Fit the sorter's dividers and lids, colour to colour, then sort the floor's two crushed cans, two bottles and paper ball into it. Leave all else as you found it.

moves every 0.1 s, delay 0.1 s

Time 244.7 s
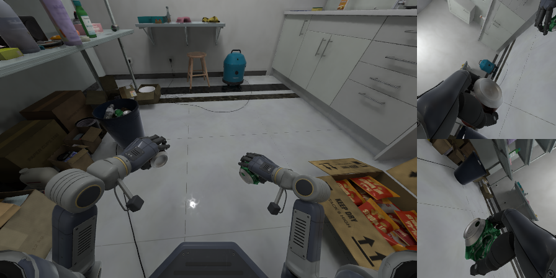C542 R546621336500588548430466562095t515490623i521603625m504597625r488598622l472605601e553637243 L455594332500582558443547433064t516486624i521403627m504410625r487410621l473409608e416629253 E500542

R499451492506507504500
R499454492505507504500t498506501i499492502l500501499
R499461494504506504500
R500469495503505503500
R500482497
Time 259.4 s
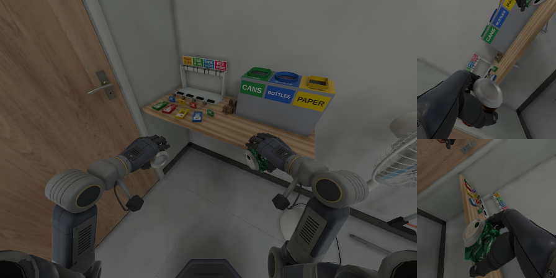C542 R545594333500582557443453567096t515487622i521602626m504595626r487596622l472606601e557634262 L455594332500582558443547433064t515485624i521403627m504409625r488410622l473409608e416629254 E500542

B561524431
B562525431
B561525431
B559523434
B556522438
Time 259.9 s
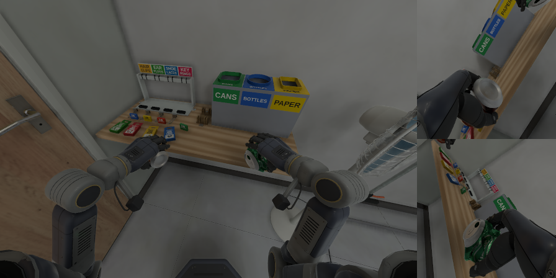C542 R545594332500582557443453567096t515487622i521602626m504595626r487596622l472606601e557634261 L455594332500582557443547433064t515485624i521403627m504409625r488410622l473409608e417629253 E500542

B551521443
Rt497509502i501496501m500494500 B545519449
B539516457
B531513465
B522510474
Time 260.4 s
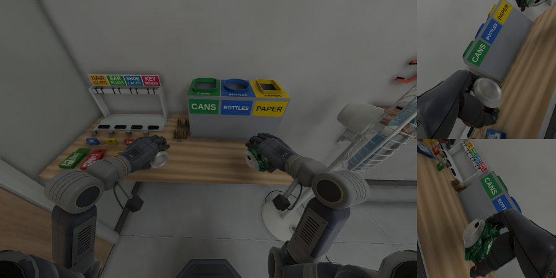C542 R545594332500582557443453567096t514487622i521601626m504595626r487596622l472606601e557634260 L456594332500582557443547433064t515485624i521403627m504409625r488410622l473409608e417629253 E500542

B514506484
Rt500510502m500495500
hold
Lt500490499
hold
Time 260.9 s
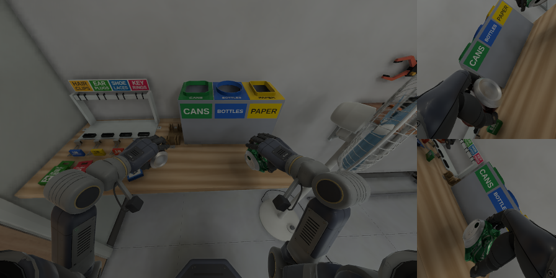C542 R545594332500582557443453567096t514487622i521601626m504595626r487596622l472606601e557634261 L455594331500582558443547433064t515485624i521403627m504409625r488410622l473409608e416629253 E500542

hold
R494490505498502506500
R489480508496504513500
R486475510496505516500
R485474511495505517500
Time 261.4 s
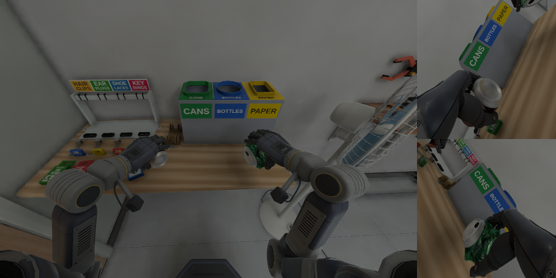C542 R543590334494583555450450570096t514487622i521601626m504595626r487596622l472606601e557632268 L455594332500582558443547433064t515485624i521403627m504409625r488410622l473409608e416629253 E500542

R485474511495505517500
R485474511495506517500t500509502i499496501m500494500
R485473511495506517500
R485473511495506517500
R485474511496506518500
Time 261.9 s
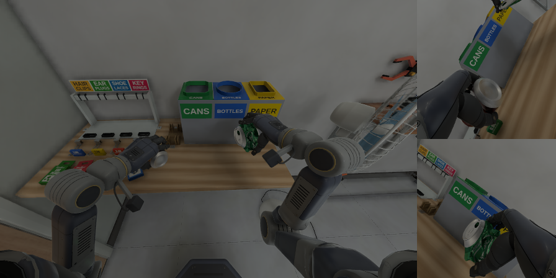C542 R533575341472583548475445580096t515487622i521601626m504595626r487596622l472606601e554623285 L455594332500582558443547433064t515485624i521403627m504409625r488410622l473409608e416629253 E500542

R485474511496505518500
R485474511495505517500
R485475511495506517500
R484475511495506517500
R484475511495505517500
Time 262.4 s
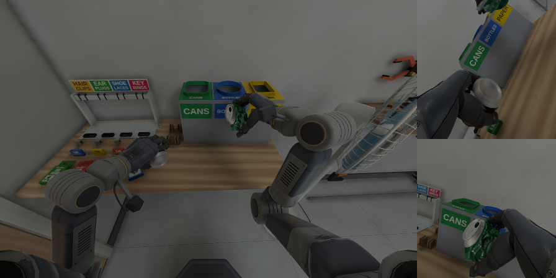C542 R523560348448573545505450587096t515487622i521601626m504595626r487596622l472606601e545611298 L455594332500582558443547433064t515485624i521403627m504409625r488410622l473409608e416629253 E500542

R485475511496505517500
R485476511496506518500
R485477512495506518500
R485479513495506517500
R485482515495506517500
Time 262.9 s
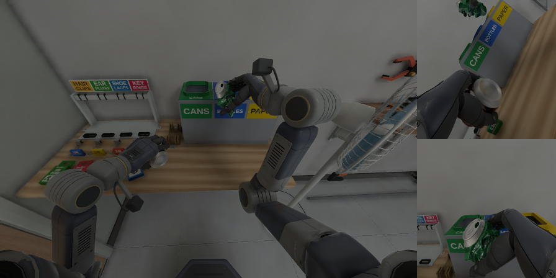C542 R514547354432559544526463589096t515487622i521601626m504595626r487596622l472606601e537604301 L455594332500582558443547433064t515485624i521403627m504409625r488410622l473409608e416629253 E500542

R485484517495505517500
R484485521496505516500
R482485526496505515500
R479488535497505513500
R477491542498504511500
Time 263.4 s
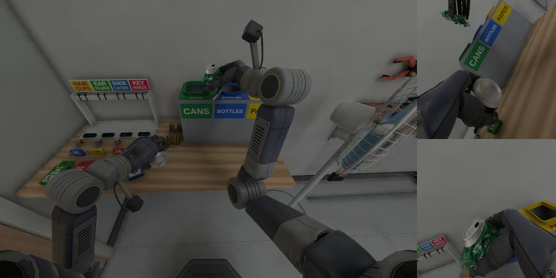C542 R505537366421540547544483588096t515487622i521601626m504595626r487596622l472606601e528598302 L455594332500582558443547433064t515485624i521403627m504409625r488410622l473409608e417629253 E500542

R477496545498503510500
R479500545498503509500t498509502m501494500
R483502540498503507500
R486502533498503506500
R490502526499502505500
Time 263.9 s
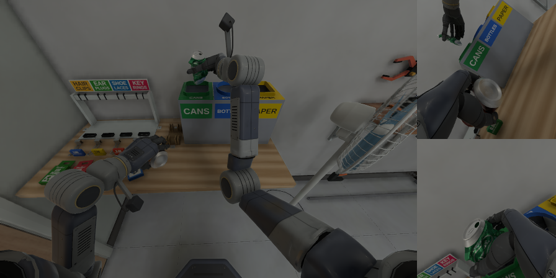C542 R492535391418528550551496586096t515487622i521601626m504595626r487596622l472606601e523591304 L455594332500582558443547433064t515485624i521403627m504409625r488410622l473409608e417629253 E500542

R493501519500502504500
R498501510
hold
R502499499500500500500
hold
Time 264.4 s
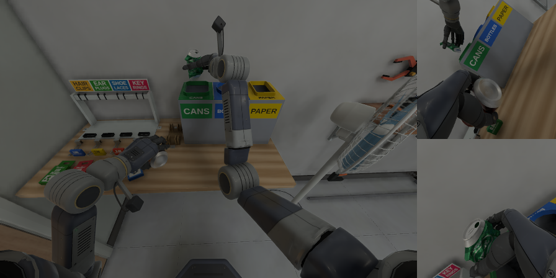C542 R488536400418524551553500585096t515487622i521601626m504595626r487596622l472606601e522588304 L455594332500582558443547433064t515485624i521403627m504409625r488410622l473409608e417629253 E500542

R501501499
R502508498
R502514498500500501500
R502515498
R502512498
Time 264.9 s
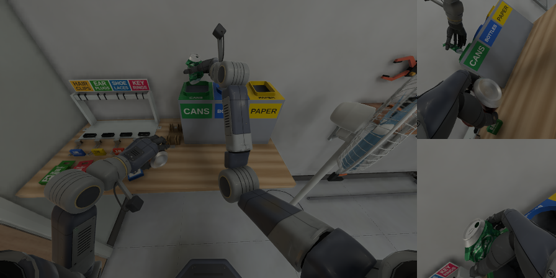C542 R489541400418524551553500585096t515487622i521601626m504595626r487596622l472606601e522591303 L455594332500582558443547433064t515485624i521403627m504409625r488410622l473409608e417629253 E500542

R501507498
hold
hold
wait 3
R502499498
hold
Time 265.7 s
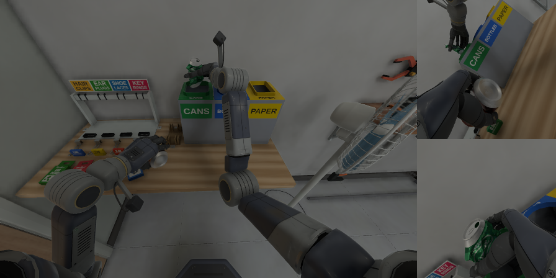C542 R489543399417524551553500585096t515487622i521601626m504595626r487596622l472606601e522594302 L455594332500582558443547433064t515485624i521403627m504409625r488410622l473409608e417629253 E500542

hold
hold
Rt499505501i500498501m500497500r500499500
Rt500499500i500501500m500499500r500500501
Rt500498500i500501500m500501500r500502500l500502499
Rt500497499i500502499m500502500r500503500l500503498
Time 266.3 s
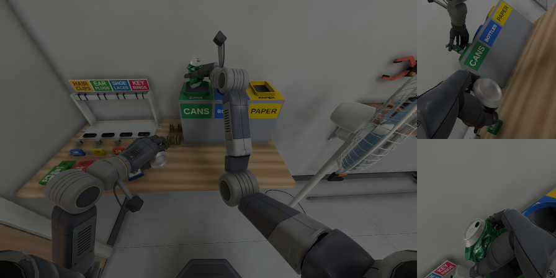C542 R489543399418524551553500585096t515485622i521603625m504596626r487597623l472606601e522594302 L455594332500582558443547433064t515485624i521403627m504409625r488410622l473409608e417629253 E500542

Rt500498499i500504498m500504500r500504500l500504497
Rt500497498i500509495m500512498r500510498l500507494
Rt500496498i500509496m500514497r500511497l500507495
Rt500498499i500505498m500510497r500509497l500503498
Rt500501500i501500500l500498502
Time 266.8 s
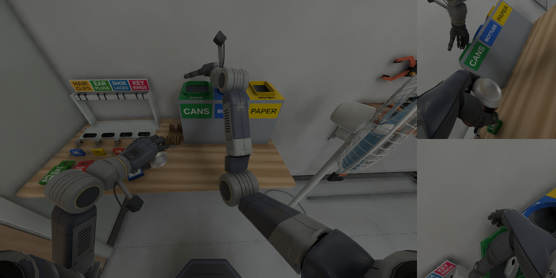C542 R489543399418524551553500585096t515480619i521611621m504610624r487608620l472615594e522594302 L455594332500582558443547433064t515485624i521403627m504409625r488410622l473409608e417629253 E500542

Ri500498501l500495504
Rt500502501l500495504
Rt500501500
hold
hold
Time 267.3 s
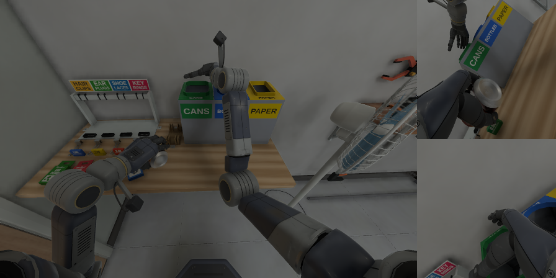C542 R489543399417524551553500585096t515483620i521610622m504611623r487611619l472609599e522594302 L455594332500582558443547433064t515485624i521403627m504409625r488410622l473409608e417629253 E500542

R507498488501499497500 L504489503498497495500
R514495477501498495500 L507479508497494489500
R520494468502498493500 L510474511496492486500
R525494460503497490500 L510472511496492485500
R528498456503496489500 L510471511496492484500
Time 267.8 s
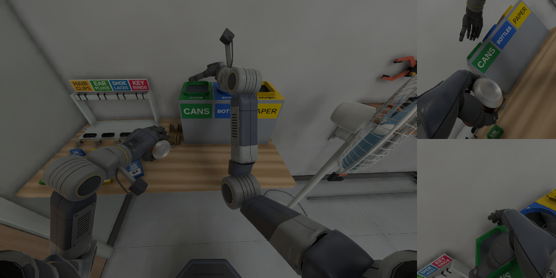C542 R495542388419530550550493586096t515483620i521610622m504611623r487611619l472609599e524597301 L459585335509584553458552426064t515485624i521403627m504409625r488410622l473409608e411623264 E500542

R529502456504496488500 L511471511496491484500
R526506462504495486500 L511471512496491484500i501501500r499501500
R523509469504494484500 L510471512495492484500
R519511474504494483500 L510472512495492485500
R517513478505494483500 L510472511496491485500e505476528
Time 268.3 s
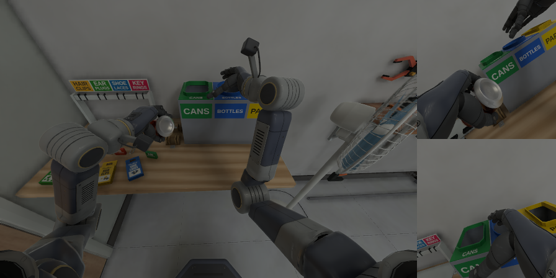C542 R509545368425547546539475589096t515482620i521610622m504611623r487611619l472609599e532603300 L465569342526583548487553416064t515486624i522403627m504410625r487410622l473409608e409609285 E500542

R517514480505494483500 L510472511496491484500
R517516481505494483500 L510472511496492484500
R516518482505494483500 L510473511496492485500
R516520483505494483500 L510473511496491485500
R516521483505494483500 L510473511496491484500
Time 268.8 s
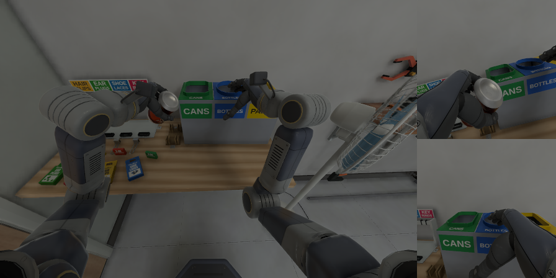C542 R518555358439565544518457588096t515482620i521610622m504611623r487611619l472609599e541609298 L470554349543577547516545412064t515486624i522403627m504410625r487410622l473409608e414596299 E500542

R516522483505495483500 L510474511496492484500
R516522483505495483500 L510475512496492485500
R516522483505494483500 L510477514495492485500e516481514
R515522483505494483500 L509480516495492485500t501490499i499500500r500502500e514484511
R515522484504495483500 L509482517496491485500e516488509
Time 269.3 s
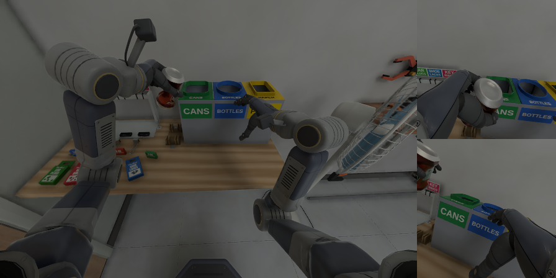C542 R528568349458578546492446584096t515482620i521610622m504611623r487611619l472609599e550618291 L476540357557567548541528413064t515486624i522403627m504410625r487410622l473409608e424585309 E500542

R515522483504495483500 L510483520497491485500e518489508
R516522483505494483500 L512484525497492486500e518489508
R515523483505494483500 L514485535497494488500e520487508
R515523483505494483500 L515488544497495490500t499490499i499501500r501502500e521487507
R515523483505495483500 L515494547498495491500e518490505
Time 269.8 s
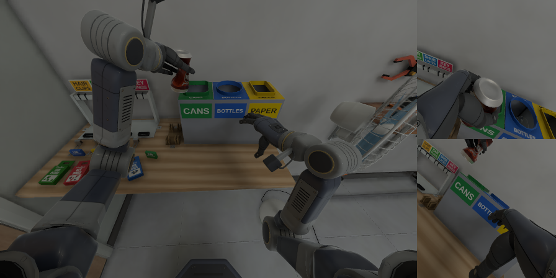C542 R537581340480584551466445576096t515482620i521610622m504611623r487611619l472609599e556626280 L483531373566554552558508419064t517485624i521403627m504409625r487410622l473409608e433577314 E500542

R515523483505495483500 L514499546498495492500e517491504
R514522483505494483500 L511502540499496493500e515493503
R513520485504495485500 L509502533500497494500
R508512491502497491500 L506502526500497495500
L504501519499498496500
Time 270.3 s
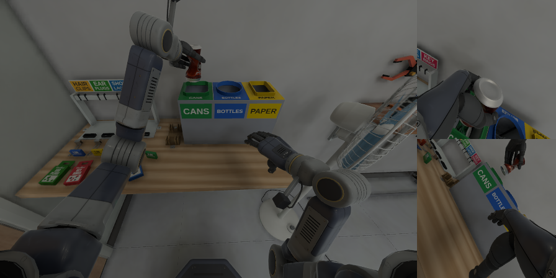C542 R545593332500582557443453568096t515482620i521610622m504611623r487611619l472609599e557634262 L490531396569547555564497423064t516485624i521403627m504410625r487410622l473409608e442573316 E500542

L503500510500499498500t498490499i500501500m501507500
hold
L499500499
hold
hold
R500500499
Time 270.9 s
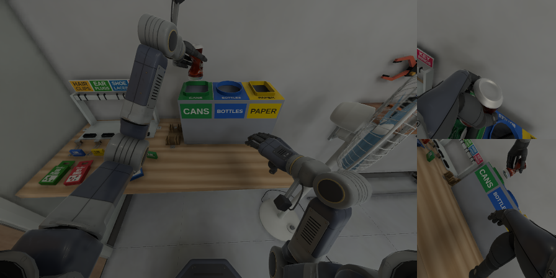C542 R546594332500582557443453567096t515482620i521610622m504611623r487611619l472609599e557634261 L491531400569546556565495424064t515486624i521404627m505410626r488410622l473409608e445572316 E500542

L499499498
L499499497
Lt501490499
hold
hold
L500509500499500500500
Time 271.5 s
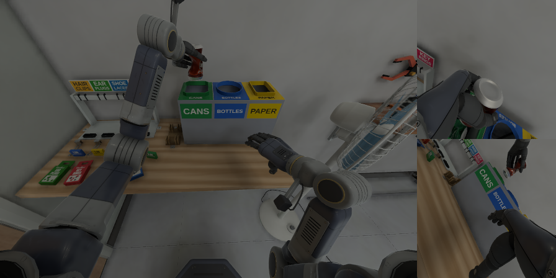C542 R546594332500582557443453567096t515482620i521610622m504611623r487611619l472609599e557634261 L491531400569546556565495424064t515486624i521404627m505410626r488410622l473409608e445572316 E500542

L499519500
L499523500
L499521499
L500518499
L500514499e496511497
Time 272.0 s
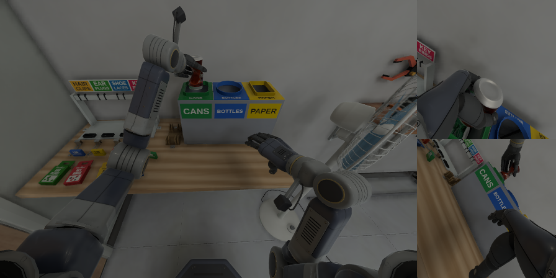C542 R546594332500582557443453567096t515482620i521610622m504611623r487611619l472609599e557634261 L491541400569546556565494424064t516486624i521404627m505410626r488410622l473409608e444579315 E500542

L500507499e496504499
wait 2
Lt500492500m500505500r500501500
Lt500497500m500502500
Lt500501500i500499500m500499500r500499500l500499500
Lt500502500i500497499m500498500r500497500l500498499
Lt500502500i500495499m500496500r500496500l500497499
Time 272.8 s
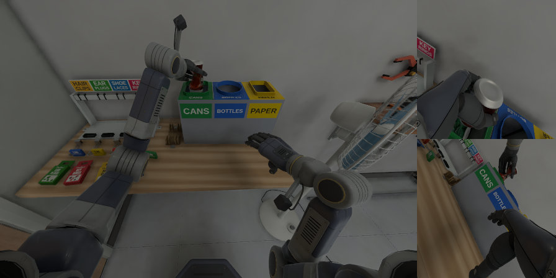C542 R546593332500582557443453567096t515482620i521610622m504611623r487611619l472609599e557634261 L491544400569546556565494424066t515488624i521404627m504410626r488410622l473408608e442582314 E500542

Lt500503500i500494498m500496500r500495500l500496498
Lt500519500i500484493m500492500r500491500l499490496
Lt500517500i500487494l500492497
Li500489495m500495499l499494497
Li500496498
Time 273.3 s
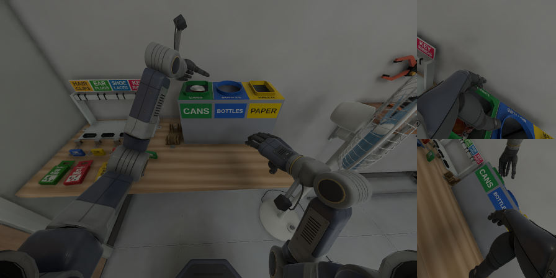C542 R546593332500582557443453567096t515482620i521610622m504611623r487611619l472609599e557634261 L491544400569546556565494424093t515505624i521393624m504401626r487400622l473401605e442582314 E500542

Li500499499
Li500501500l500501500
Li501502501l500500501
Li501502501
Li500502500l500499500
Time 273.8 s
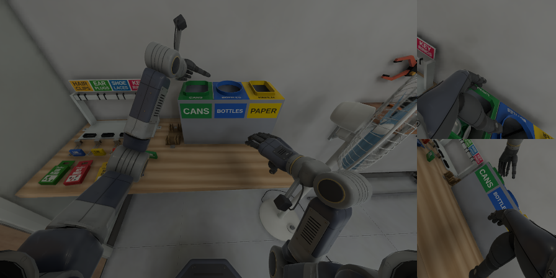C542 R546593332500582557443453567096t515482620i521610622m504611623r487611619l472609599e557634261 L491544400569546556565494424093t515506624i521397625m504399625r487399622l472400604e442582314 E500542

Li500502500
hold
hold
L496498488501501502500
L492496476502502505500
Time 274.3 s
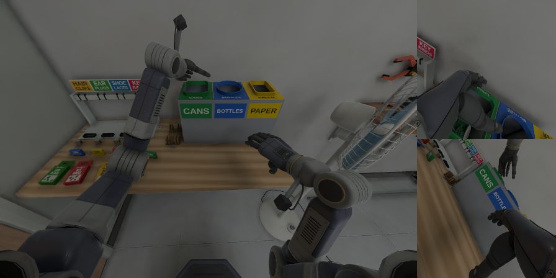C542 R546593332500582557443453567096t515482620i521610622m504611623r487611619l472609599e557634261 L491544400569546556565494424092t515506624i521399625m504399625r487399622l472399604e442582314 E500542

L488495465502504508500
L485495458502505509500
L482500454503506510500e478511492
L482505454503507512500e474513490
L484508462504508514500
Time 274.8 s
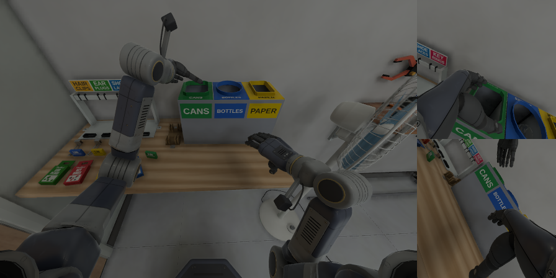C542 R546594332500582557443453567096t515482620i521610622m504611623r487611619l472609599e557634261 L484543381566553553559507420092t515506624i521399625m504399625r487399622l472399604e434587311 E500542

L487510471504508515500
L490512476504508515500
L491512478504509515500
L491514480504509515500
L491516481504508516500
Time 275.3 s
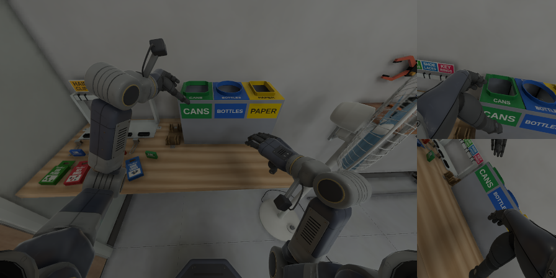C542 R546594332500582557443453567096t515482620i521610622m504611623r487611619l472609599e557634261 L476550365557566549541528413092t515506624i521399625m504399625r487399622l472399604e423593306 E500542

L491517482504508516500
L491519483504509515500
L491521483505509515500e483516480
L491521483505508515500
L491521483504508515500
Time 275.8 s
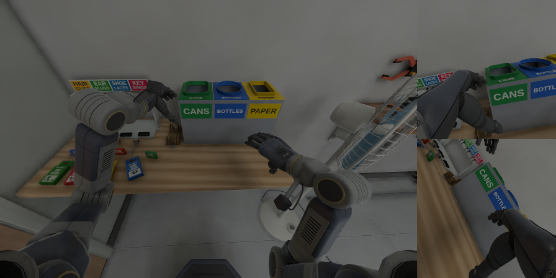C542 R546594332500582557443453567096t515482620i521610622m504611623r487611619l472609599e557634261 L471560355543577547516545412092t515506624i521399625m504399625r487399622l472399604e415601297 E500542

L492522483504509515500
L491522483504509515500
L491522483504508515500
L491522483505508515500
L492522483505508516500
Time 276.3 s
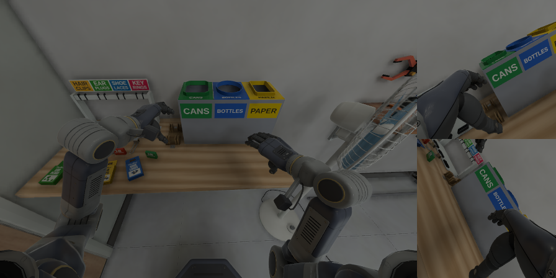C542 R546593332500582557443453567096t515482620i521610622m504611623r487611619l472609599e557634262 L465573347527583548488553416092t515506624i521399625m504399625r487399622l472399604e409610284 E500542

L491522483504508516500
L491522483504509515500e497516467
L491522483504509515500e501517464
L491522483504508515500e507518464
L492522483504508515500e512519464
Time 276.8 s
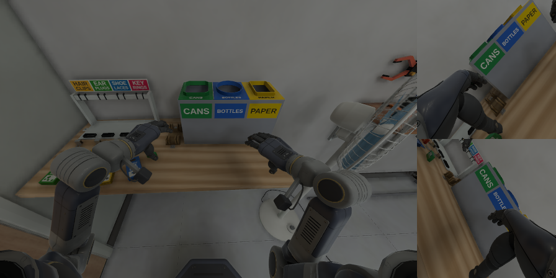C542 R546594332500582557443453567096t515482620i521610622m504611623r487611619l472609599e557634261 L459586338510584553459552425092t515506624i521399625m504399625r487399622l472399604e408621266 E500542

L492521484504507514500e515517467
L495512490503505509500
hold
hold
hold
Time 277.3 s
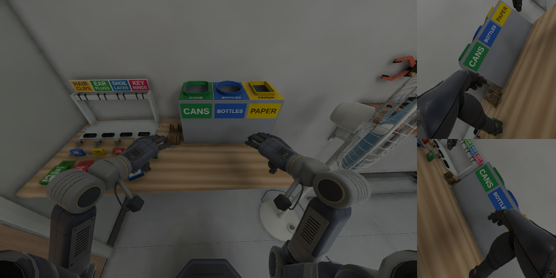C542 R546594332500582557443453567096t515482620i521610622m504611623r487611619l472609599e557634262 L456594332500581558442547434092t515506624i521399625m504399625r487399622l472399604e414628252 E500542

L500500499
hold
hold
hold
hold
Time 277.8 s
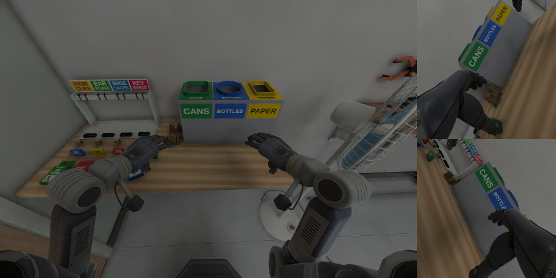C542 R546594332500582557443453567096t515482620i521610622m504611623r487611619l472609599e557634261 L456594332500582558442547433092t515506624i521399625m504399625r487399622l472399604e414628252 E500542

hold
hold
hold
hold
hold
